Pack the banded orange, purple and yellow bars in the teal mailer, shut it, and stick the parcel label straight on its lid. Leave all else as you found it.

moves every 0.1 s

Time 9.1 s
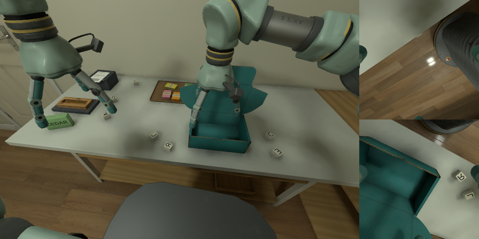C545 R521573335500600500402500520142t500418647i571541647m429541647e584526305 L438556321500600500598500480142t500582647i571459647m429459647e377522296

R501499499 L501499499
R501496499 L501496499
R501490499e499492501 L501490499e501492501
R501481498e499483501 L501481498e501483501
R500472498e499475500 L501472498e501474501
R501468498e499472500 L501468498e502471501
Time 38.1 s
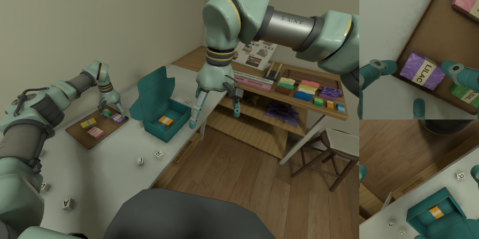C545 R521573335500600500402500520142t500418647i571541647m429541647e584526305 L415631393500600500411500455068t500542646i536479647m464479647e401566323

L501519499
L501515498
L501509498
Lt500496500i496502500m504502500
L499499496t500498500i496502499m504502499
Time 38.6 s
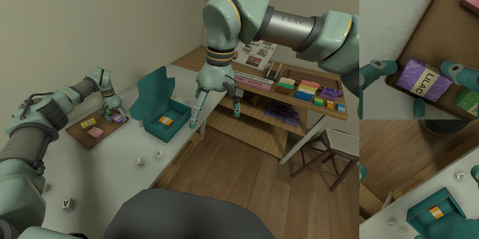C545 R521573335500600500402500520142t500418647i571541647m429541647e584526305 L415637393500600500411500455064t500540646i535480647m465480647e403570323

L498498494t500494499i491505498m509505498
L497498492t500499500i498501500m501501500
L497498493t500495499i494503499m506504499
L496498496t500500501i502499501m498499501
L494498499
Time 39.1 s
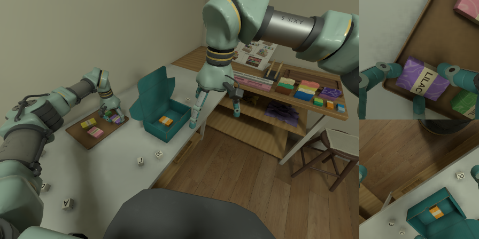C545 R521573335500600500402500520142t500418647i571541647m429541647e584526305 L413637392500600500411501455054t500536646i530483646m470483646e400570322

L493499502m497498501
L494501502
L496503501
L499505500t500496500m504502500
L502503499t500495500m504503500
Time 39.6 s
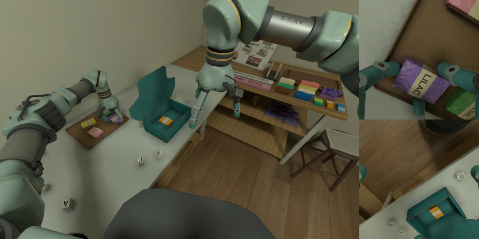C545 R521573335500600500402500520142t500418647i571541647m429541647e584526305 L411638393500600500411500455058t500536647i532481647m468481647e401571322

L505501499t500495500m504503500
Lt500497499i494503499m504503499
Lt500493498i489507497m509506497
Lt500489496i484509495m514508494
Li487507496
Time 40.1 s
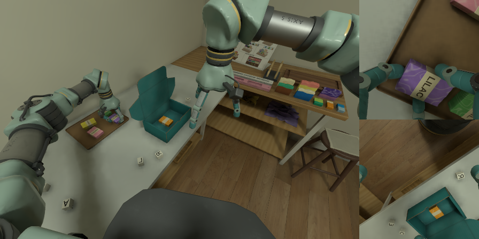C545 R521573335500600500402500520142t500418647i571541647m429541647e584526305 L412639393500600500411500455048t500532646i527485645m472483646e402571323

Li491505497m512509495
Lt500490497i493504498m511510496
hold
Lm510511496
hold
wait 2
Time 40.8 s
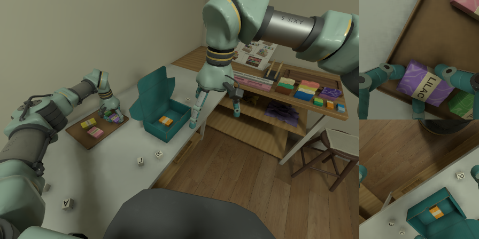C545 R521573335500600500402500520142t500418647i571541647m429541647e584526305 L412639393500600500411500455046t500532646i525486645m473483646e402571323

Li493503498m510512496
hold
hold
L500483497
L501468497i494504498m511513495
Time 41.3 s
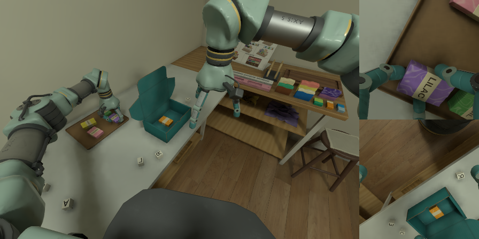C545 R521573335500600500402500520142t500418647i571541647m429541647e584526305 L412638393500600500411500455047t500532646i525485645m472484646e402571323

L502449493
L505441488
L506436479i496504499
L508437472
L510439468
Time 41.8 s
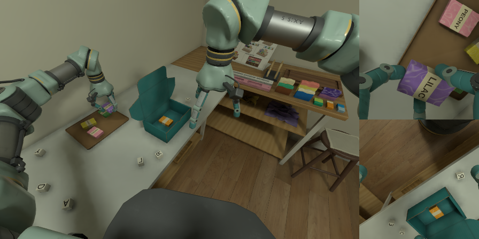C545 R521573335500600500402500520142t500418647i571541647m429541647e584526305 L413614387500600501411501455047t500532646i525485646m472484646e393559319

L512442467499501500500
L517447467
L522454466
L529462465t499490497i497503499
L535469464
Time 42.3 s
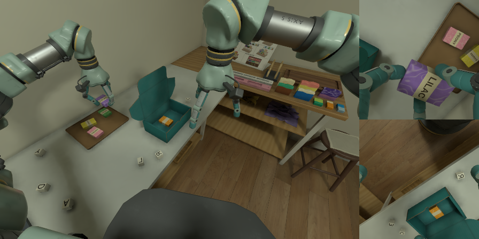C545 R521573335500600500402500520142t500418647i571541647m429541647e584526305 L422592372500600500410500456047t500532646i525486646m472485646e386548313

L541478463
L547486463500501500500
L552493462
L556496463
L557499464
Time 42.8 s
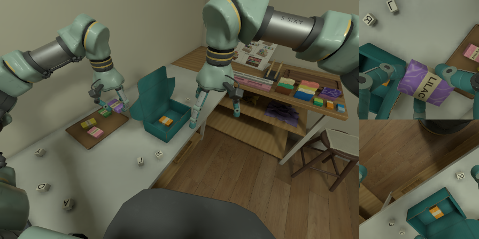C545 R521573335500600500402500520142t500418647i571541647m429541647e584526305 L443587356500600501410500456047t500533646i525486646m472485646e388547315

L556500468
L552505480
L548509494
L543516514499501500500
L539520530
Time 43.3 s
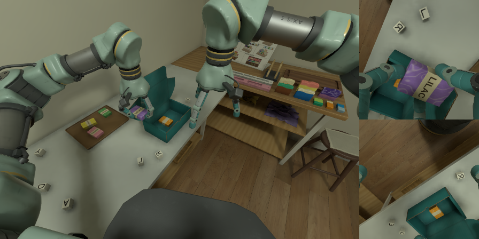C545 R521573335500600500402500520142t500418647i571541647m429541647e584526305 L463590351500600500410500457047t500533646i525486646m472485646e401551324

L536525542500501500500
L534527548
L533527550
L533527551
L533527551t499489497i498503499
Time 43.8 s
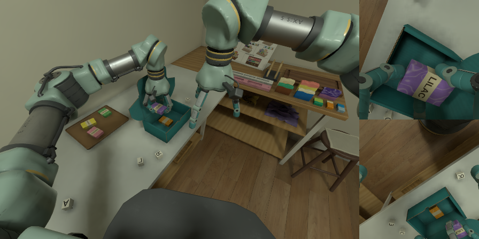C545 R521573335500600500402500520142t500418647i571541647m429541647e583526305 L479603374500600499410499457047t500533646i525486646m472485646e420555332

L531526548
L521518533
L510508516
hold
hold
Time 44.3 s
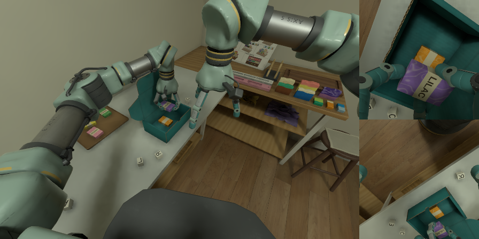C545 R521573334500600500402500520142t500418647i571541647m429541647e583526304 L486610384500600500410500457047t500533646i525486646m472485646e435558335

hold
hold
hold
L501499500
hold
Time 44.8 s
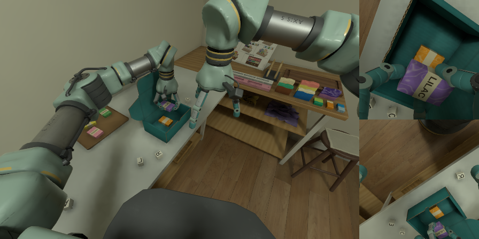C545 R521573335500600500402500520142t500418647i571541647m429541647e583526304 L486610385500600500410500457047t500533646i525486646m472485646e435558335

hold
hold
L496516502
L492533505
L490547506
L492546505
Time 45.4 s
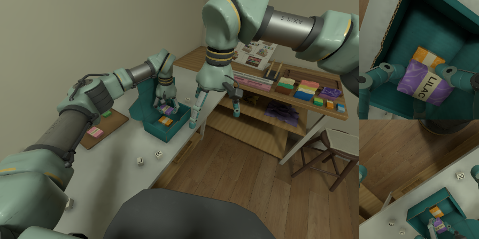C545 R521573335500600500402500520142t500418647i571541647m429541647e583526305 L484619387500600500410500457047t500533646i525486646m472485646e435563335

L495540503
L497534501e508525497
L499525499
L500518498t499492497i498502499m509509496
Lt500497499i499501500m503503499
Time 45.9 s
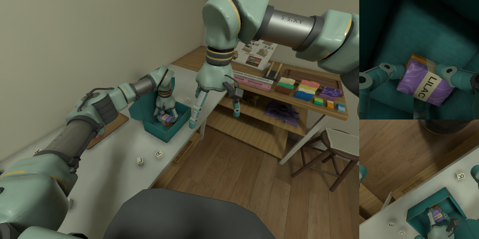C545 R521573335500600500402500520142t500418647i571541647m429541647e583525304 L482634388500600500410500457047t500533646i526486646m472485646e436573334

Lt500501500i501500500m499500500
L500499498t500502500i502499500m498499500
Lt500503500i503498500m497499500
Lt500504500i504497500m496498500
Lt500504500i506496500m496498500
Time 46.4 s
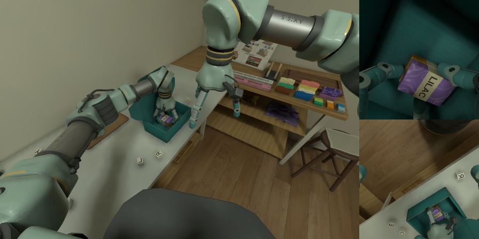C545 R521573335500600500402500520142t500418647i571541647m429541647e583525305 L482635388500600500410500457054t500537646i528484646m469483646e436574333

Lt500502500
hold
Li502498501
Lm500499500
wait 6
L501475497
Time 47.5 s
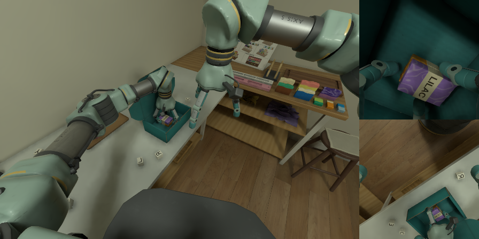C545 R521573335500600500402500520142t500418647i571541647m429541647e583525305 L482635388500600500410500457062t500539646i534480647m466481646e436574333

L502452496
L504432493500502500500
L503433487500505500500t500503500i502499500m497498500
L496440476500512500500
L487449465500521500500
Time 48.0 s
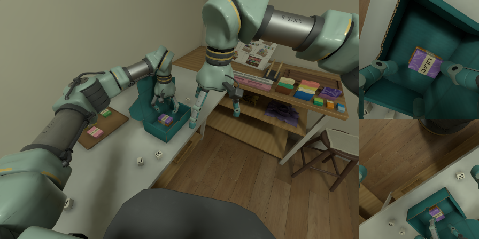C545 R521573335500600500402500520142t500418647i571541647m429541647e583525305 L483614385500600501408500460064t500540646i535480647m465480646e432560335

L478456456500529500500
L473460451499534500500
L470463450499536500500
L468465452499536500500
L465469460499537500500
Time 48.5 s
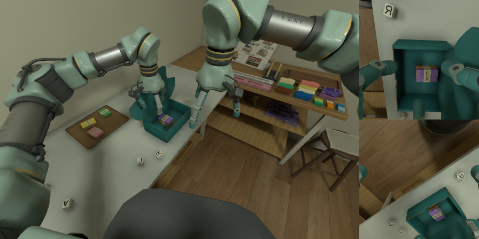C545 R521573335500600500402500520142t500418647i571541647m429541647e583525305 L473596367500600501400500504068t500542646i536479647m464479646e412548329

L461473469499537501500
L456478480499537501500
L452482490500536500500
L447488502500536500500
L443492511500537500500
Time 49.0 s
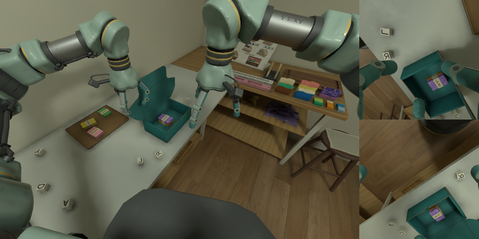C545 R521573335500600500402500520142t500418647i571541647m429541647e583526305 L455586357500600501417500556068t500542646i536479647m464479646e394540319

L440495519500537501500
L438497523500537501500
L438500525500537501500
L439504525500537501500
L441510524500537500500
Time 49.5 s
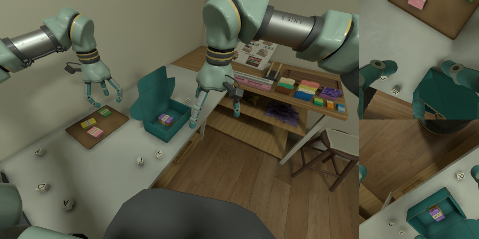C545 R521573335500600500402500520142t500418647i571541647m429541647e584526305 L425585367500600500463500593068t500542646i536479647m464479646e384537310

L444516522500537500500
L446523521501537500500
L449530519501537501500
L452537518501537501500
L455543516501537501500
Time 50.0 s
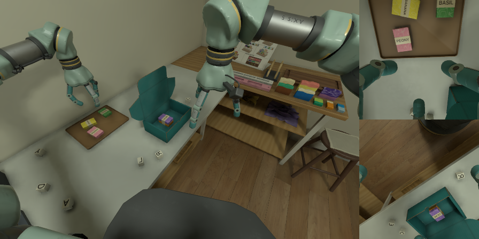C545 R521573335500600500402500520142t500418647i571541647m429541647e584526305 L402596377500600499517501598068t500542646i536479647m464479646e382541309

L457547516501537500500
L457549515501537500500
L458550516501537500500
L460547514501535501500
L473532509501525501500
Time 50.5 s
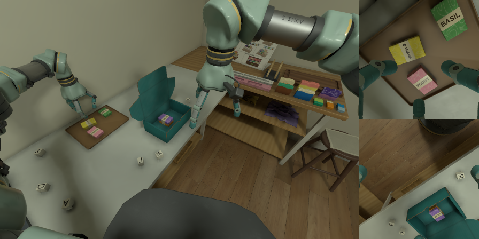C545 R521573335500600500402500520142t500418647i571541647m429541647e584526305 L383618384501600500566500575068t500542646i536479647m464479646e386551314

L487515503
L498501500
hold
hold
L501515499
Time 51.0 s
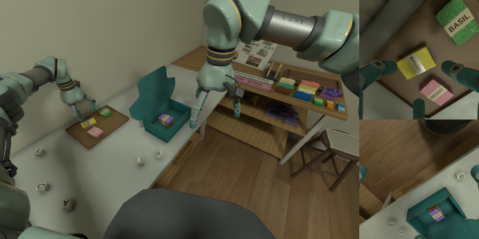C545 R521573335500600500402500520142t500418647i571541647m429541647e584526305 L379622386500600500574500567068t500542646i536479647m464479646e388554315

L500531500
L500538500
L500531500
L501522499
L501517498
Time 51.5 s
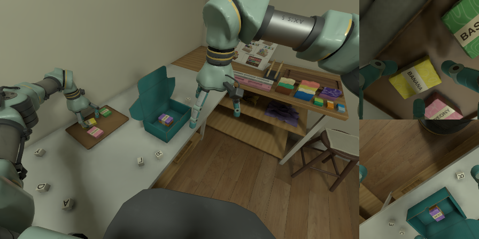C545 R521573335500600500402500520142t500418647i571541647m429541647e584526304 L379635386500600500574500567068t500542646i536479647m464479646e392561318

L501510497500501500500
hold
hold
Lt500496500i496502500m503502500
Lt500488500i490506500m510506500
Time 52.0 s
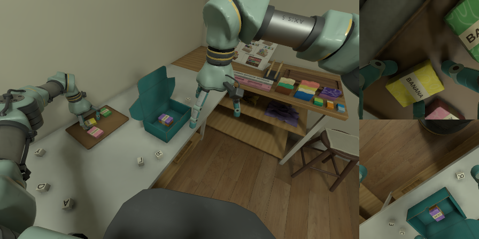C545 R521573335500600500402500520142t500418647i571541647m429541647e584526305 L379638386500600500575500566067t500541646i535479647m464479646e393563318

Li490506500
Lt500490500i490506500m510506500
Lt500497499i495503498m504502499
Lt500495498i490506496m508505497
Lt500491496i485509493m513507494
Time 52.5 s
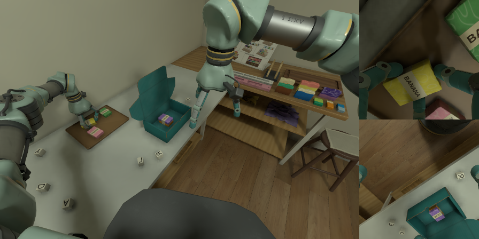C545 R521573335500600500402500520142t500418647i571541647m429541647e584526305 L378639386500600500575500566048t500530646i529484647m472484647e393563318

Li486507495
hold
Li487504496
Li486504496m513505496
Lt500493498
hold
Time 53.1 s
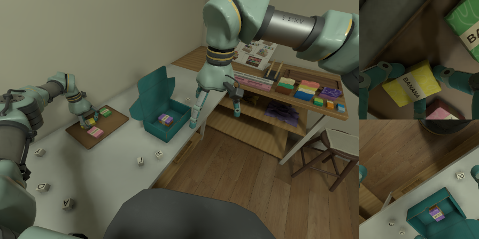C545 R521573335500600500402500520142t500418647i571541647m429541647e584526305 L379639386500600500575500566045t500528645i528485646m472485646e393563318

hold
hold
hold
L502497497
L503497497i486503496m514505495
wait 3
